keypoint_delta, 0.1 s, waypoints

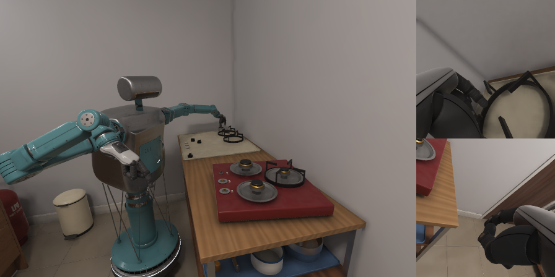R -252 296 540, 0 100 0, 88 0 -48, 0, tips 32 78 95, 29 110 121, 5 40 64. L 122 424 1811, 11 98 15, -55 18 -81, 39, tips 15 -9 125, 15 -84 126, 6 -44 74. Base. Camera 529, -1 29 96, 100 5 0

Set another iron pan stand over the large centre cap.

R501500500500500500500500500t500500500i500500500m500500500 L500515501502499503497500496t500500500i500499500m500500499 B500500500
